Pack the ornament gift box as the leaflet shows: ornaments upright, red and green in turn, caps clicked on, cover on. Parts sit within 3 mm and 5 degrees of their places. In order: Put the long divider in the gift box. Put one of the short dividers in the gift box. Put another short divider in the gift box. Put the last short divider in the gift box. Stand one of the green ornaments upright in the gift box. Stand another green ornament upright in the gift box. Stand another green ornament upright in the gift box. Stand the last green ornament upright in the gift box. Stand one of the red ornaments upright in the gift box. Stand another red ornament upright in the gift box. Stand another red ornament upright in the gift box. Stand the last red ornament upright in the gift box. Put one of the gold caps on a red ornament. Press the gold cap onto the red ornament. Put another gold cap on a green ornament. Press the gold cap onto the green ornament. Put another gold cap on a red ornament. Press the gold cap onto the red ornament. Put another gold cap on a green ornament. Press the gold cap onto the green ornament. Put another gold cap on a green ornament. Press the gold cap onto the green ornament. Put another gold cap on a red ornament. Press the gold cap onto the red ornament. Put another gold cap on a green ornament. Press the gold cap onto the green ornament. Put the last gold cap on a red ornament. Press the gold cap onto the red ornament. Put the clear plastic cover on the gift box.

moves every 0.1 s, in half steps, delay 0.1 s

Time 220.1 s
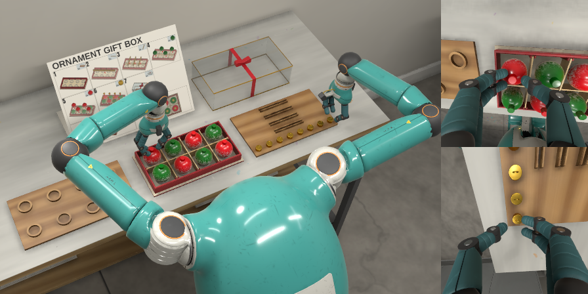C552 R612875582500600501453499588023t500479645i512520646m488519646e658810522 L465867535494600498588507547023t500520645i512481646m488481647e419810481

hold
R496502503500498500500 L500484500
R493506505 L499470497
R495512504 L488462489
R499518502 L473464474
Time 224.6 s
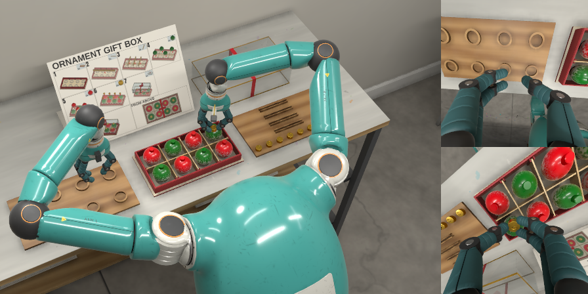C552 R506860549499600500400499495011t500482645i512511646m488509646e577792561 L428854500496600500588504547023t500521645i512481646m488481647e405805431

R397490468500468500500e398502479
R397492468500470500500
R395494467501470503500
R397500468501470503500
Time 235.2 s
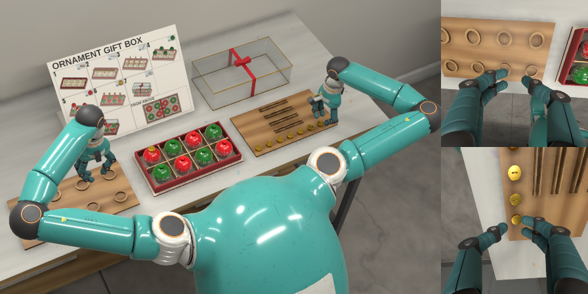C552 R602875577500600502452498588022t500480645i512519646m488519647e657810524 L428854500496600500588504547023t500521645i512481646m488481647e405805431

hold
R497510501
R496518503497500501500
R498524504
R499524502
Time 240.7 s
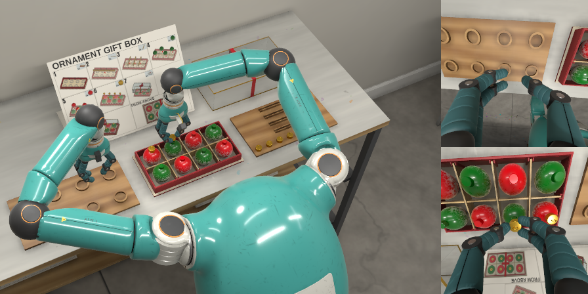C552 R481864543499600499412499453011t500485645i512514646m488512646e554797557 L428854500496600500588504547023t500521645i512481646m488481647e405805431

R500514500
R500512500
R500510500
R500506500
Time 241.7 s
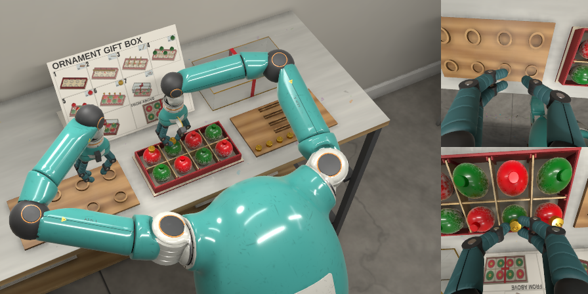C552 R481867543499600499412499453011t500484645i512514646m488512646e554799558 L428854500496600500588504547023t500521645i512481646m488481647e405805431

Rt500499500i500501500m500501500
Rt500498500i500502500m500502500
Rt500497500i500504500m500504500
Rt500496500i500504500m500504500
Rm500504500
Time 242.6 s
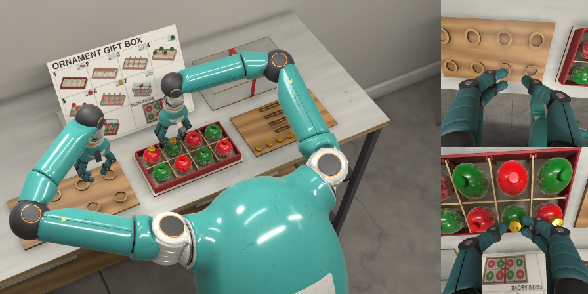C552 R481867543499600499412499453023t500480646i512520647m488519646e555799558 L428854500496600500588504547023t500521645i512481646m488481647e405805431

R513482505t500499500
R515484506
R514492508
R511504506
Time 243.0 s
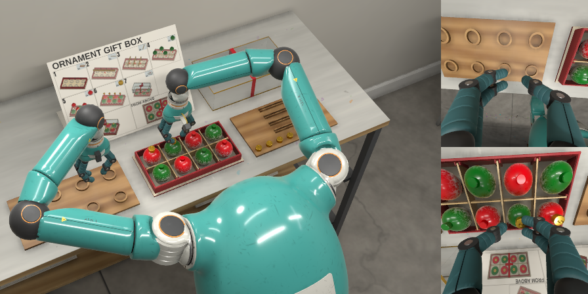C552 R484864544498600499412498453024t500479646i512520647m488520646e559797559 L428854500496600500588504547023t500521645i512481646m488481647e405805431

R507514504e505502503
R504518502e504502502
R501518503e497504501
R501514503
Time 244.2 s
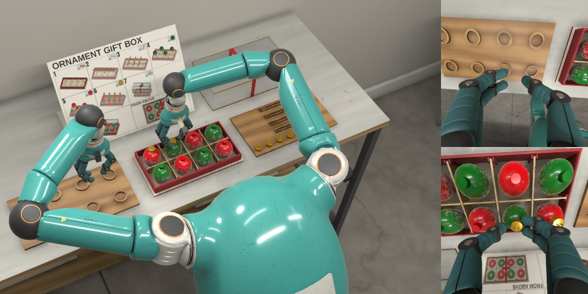C552 R481868543498600499412498453019t500481646i512518647m488518647e555799558 L428854500496600500588504547023t500521645i512481646m488481647e405805431

Rt500505500i500495500m500494500
Rt500505500i500495500m500494500
R500498500t500501500i500494500m500498500
R500496500t500503499i500498499m500497499
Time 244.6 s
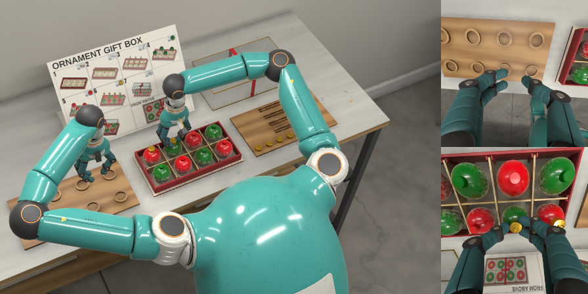C552 R481868543498600499412498453013t500484646i512514647m488514648e555799558 L428854500496600500588504547023t500521645i512481646m488481647e405805431

R500492500t500507497i500495498m500494497
R500488500t500510496i500495497m500493497
Rt500508497i500496498m500495498
R500496500t500509497i500494498m500494498
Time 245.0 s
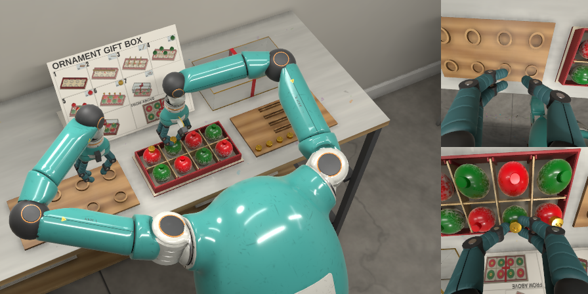C552 R481866543498600499412498453011t500485646i512514647m488513647e555798558 L428854500496600500588504547023t500521645i512481646m488481647e405805431

hold
hold
hold
R500508500i500493498
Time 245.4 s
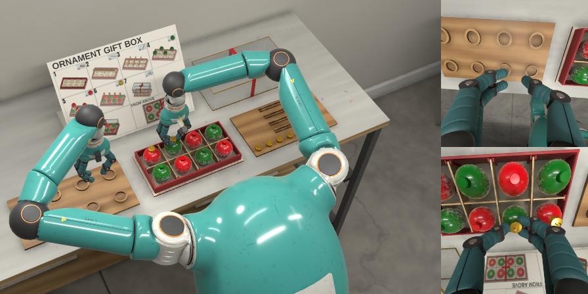C552 R481866543498600499412498453011t500485646i512514647m488513647e555798558 L428854500496600500588504547023t500521645i512481646m488481647e405805431

R498514499t500509496i500492497
R498512499m500493497
R500508500t500507497i500494498m500495498
Rt500502499i500498499m500498499
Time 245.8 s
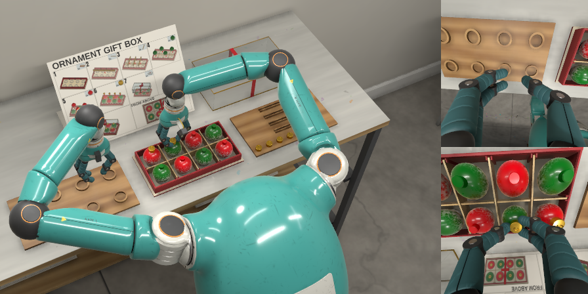C552 R481869543498600499412498453011t500485645i512514647m488513647e555799558 L428854500496600500588504547023t500521645i512481646m488481647e405805431

Rt500499500i500501500m500501500
Rt500498500i500502500m500502500
Rt500497500i500504500m500503500
Rt500496500i500505500m500504500
Rt500494500i500506500m500507500
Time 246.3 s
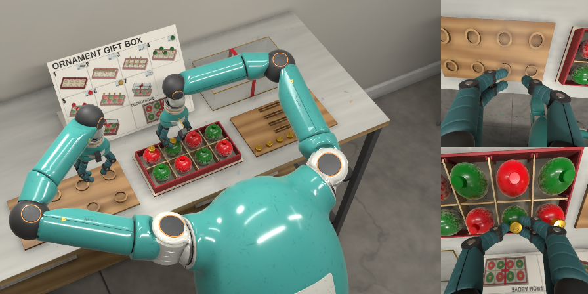C552 R481869543498600499412498453016t500482646i512517647m488516647e555800558 L428854500496600500588504547023t500521645i512481646m488481647e405805431

Rt500496500i500503500m500505500
Rt500498500
hold
R499496502
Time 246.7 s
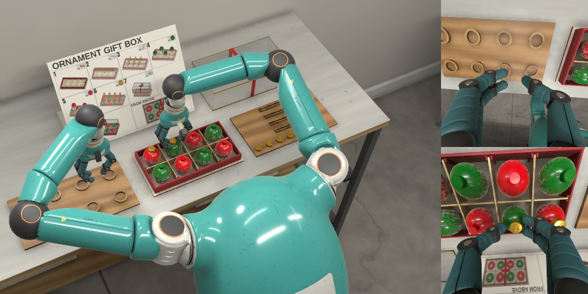C552 R481869543498600499412498453026t500478646i512521647m488521647e555800558 L428854500496600500588504547023t500521645i512481646m488481647e405805431

R500482500e503484495
R503466499500502500500t500501500i500499500m500499500
R520458504500510500500t500504499i500496499m500496499
R544460512500522500500t500501500i500499500m500499500
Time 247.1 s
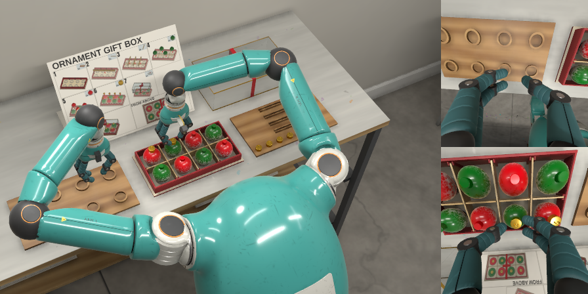C552 R482864543498600499411498454025t500478646i512520647m488521647e556797558 L428854500496600500588504547023t500521645i512481646m488481647e405805431

R571476520500530500500t500501500m500499500
R587492524500536500500e586482517
R595504526498538499500e593486513
R596508524498538499500e595492510
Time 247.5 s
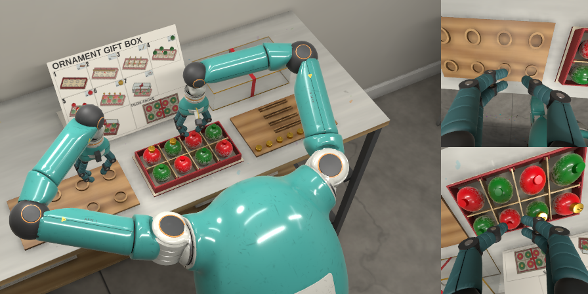C552 R498860547498600500403498476022t500480645i512519647m488519647e570792560 L428853500496600500588503547023t500521645i512481646m488481647e405805431

R596514524500538500500e595500505
R595514526500538500500e595504501
R595516526498536499500e593508496
R593516525499536497500e592508490
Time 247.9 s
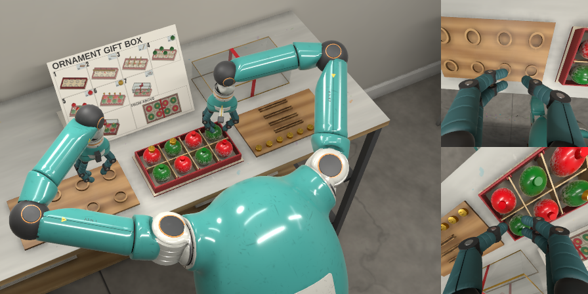C552 R521863553497600500400497508022t500480645i512519647m488519647e596792561 L428854500496600500588503547023t500521645i512481646m488481647e405805431

R593518525501538498500e592512486
R593516525500538500500e591514478
R595518526498538499500
R595518526499538497500
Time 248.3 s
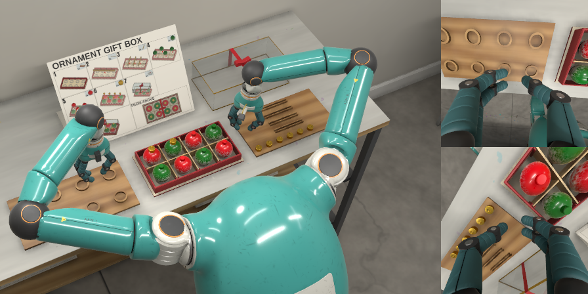C552 R541867559497600501407497536022t500480645i512519647m488519647e617796557 L428854500496600500588503547023t500521645i512481646m488481647e405805431

R595518526501536498500
R594518523500536500500
R596516524498538499500
R595516526499538497500
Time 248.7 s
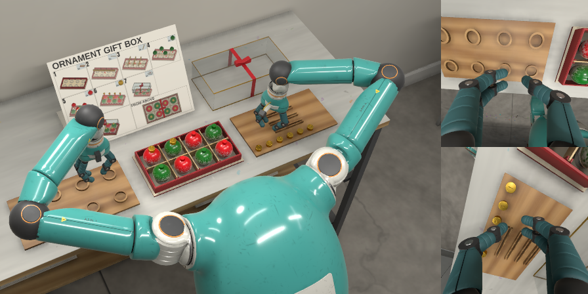C552 R562870564498600501420498560022t500480645i512519647m488519647e636802547 L428854500496600500588503547023t500521645i512481646m488481647e405805431

R595518526501538498500
R595518526501538498500
R594516523500536500500
R588516522500534500500
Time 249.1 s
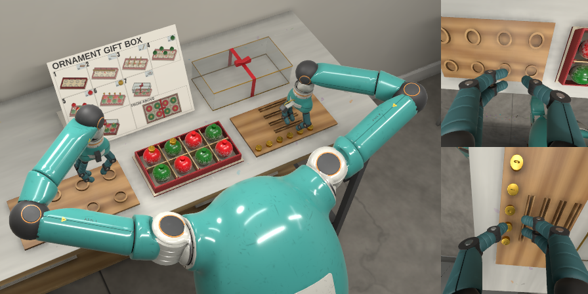C552 R583874570499600501440498580022t500480645i512519647m488519647e649806534 L428854500496600500588503547023t500521645i512481646m488481647e405805431

R567512518501528498500
R545508513501518498500e518512475
R521504507e507510490
R506500501500502500500
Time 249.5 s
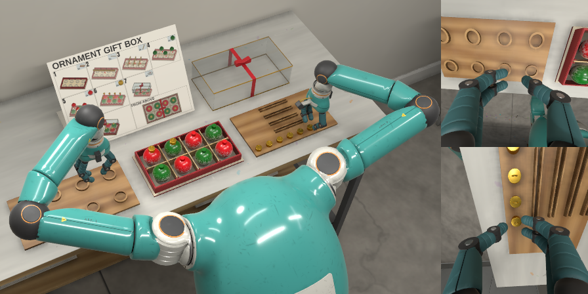C552 R593876572499600502452498588022t500480645i512519647m488519647e654808528 L428854500496600500588503547023t500521645i512481646m488481647e405805431

R500500500
hold
hold
R499508502
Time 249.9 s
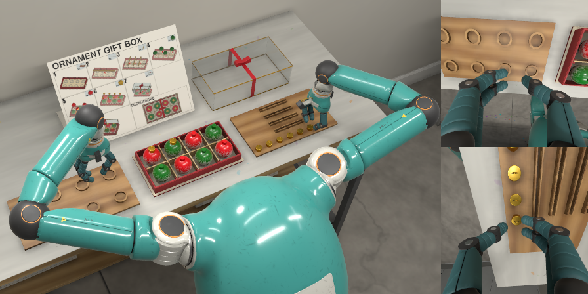C552 R593876573499600502453498588022t500480645i512519647m488519647e654809528 L428854500496600500588504547023t500521645i512481646m488481647e405805431

R498518504
R498524504
R499524502
R500518500
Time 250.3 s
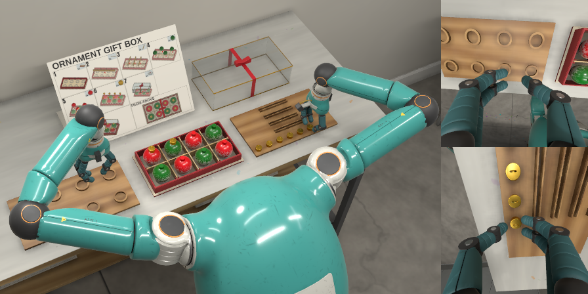C552 R593880573499600502453498588022t500480645i512519647m488519647e654809529 L428854500496600500588504547023t500521645i512481646m488481647e405805431

R500512500t500504500i500495500m500495500
Rt500505500i500494500
R500504500498500499500t500505500m500495500
Rt500500499i500494500m500494500
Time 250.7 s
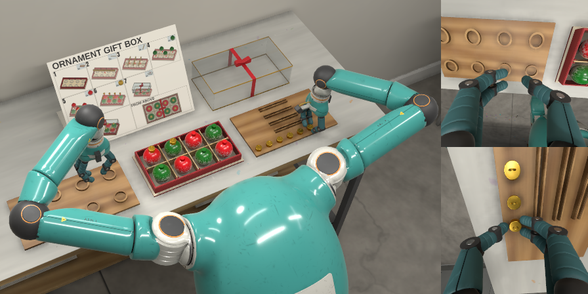C552 R593882573499600502453498588017t500482646i512516647m488516647e653809529 L428854500496600500588504547023t500521645i512481646m488481647e405805431

Ri500494500m500495500
Rm500494500
R501506498t500501500i500494500m500494500
Rt500501500i500494499m500499499
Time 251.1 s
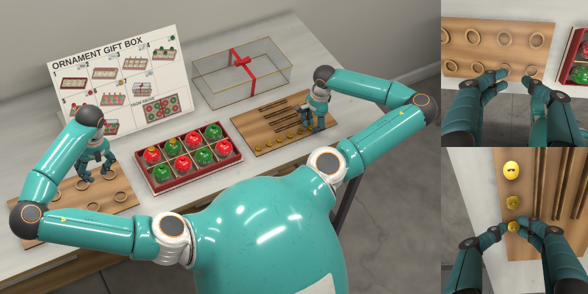C552 R593882573499600502453498588014t500480645i512512647m488511647e653809530 L428854500496600500588504547023t500521645i512481646m488481647e405805431

R502506496t500503499i500497499m500498499
Rt500507498i500496498m500496498
Rt500511496i500494497m500493497
Ri500493497m500492497
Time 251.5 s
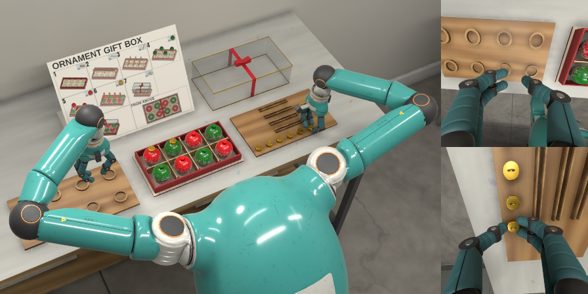C552 R593882573499600502453498588012t500481645i512511647m488510646e653809530 L428854500496600500588504547023t500521645i512481646m488481647e405805431

hold
R501502498
R496488498500496500500i500493498
R488470496500490500500
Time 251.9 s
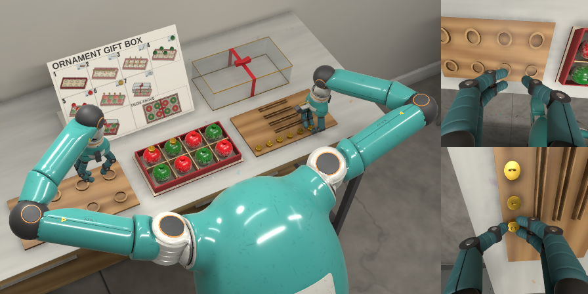C552 R593882573499600501452499588011t500481645i512510646m488509646e653809530 L428854500496600500588504547023t500521645i512481646m488481647e405805431

R465456493500478500500
R439454488500466500500
R422462485498462499500
R415470484500460500500
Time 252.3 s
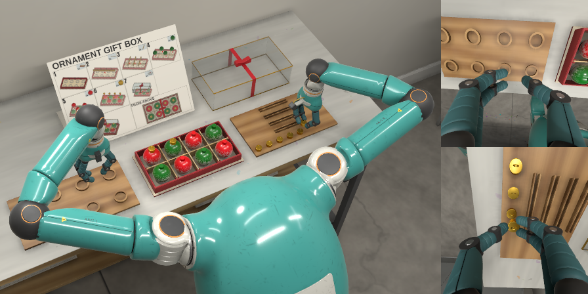C552 R581872571499600501434499575011t500481645i512510647m488509646e648806536 L428854500496600500588504547023t500521645i512481646m488481647e405805431

R414476483500460500500
R412480482500462500500e438472553
R412482482500462500500
R412482482500460500500
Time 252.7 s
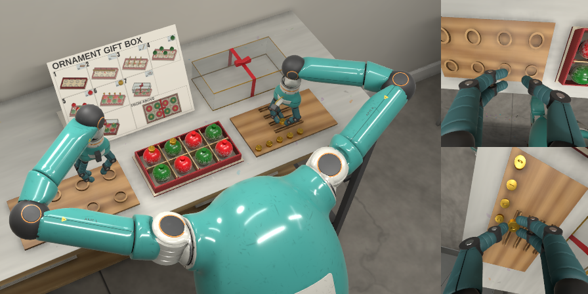C552 R562867567499600501415499552011t500481645i512510647m488509646e635800547 L428853500496600500588504547023t500521645i512481646m488481647e405805431

R412484482499460502500
R412484482499462502500
R410484481500462500500e419476533
R410486481500462500500e414476529
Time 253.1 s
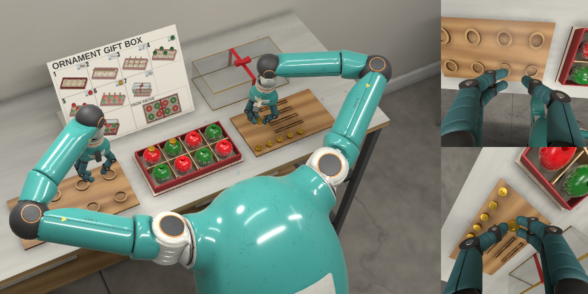C552 R543864563499600500403499525011t500481645i512510647m488509646e618796556 L428854500496600500588504547023t500521645i512481646m488481647e405805431

R412484482500462500500e417480524
R414486483499462502500
R411486484499460502500
R412486482500460500500
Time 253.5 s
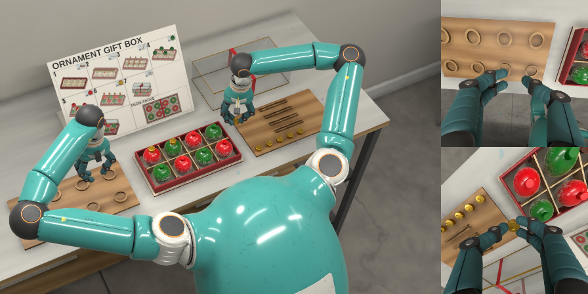C552 R524861559499600499400499496011t500481645i512510647m488509646e599793561 L428854500496600500588504547023t500521645i512481646m488481647e405805431

R412488482502462501500
R412490482501462503500e416494500
R412492482499462502500
R416494482500462500500
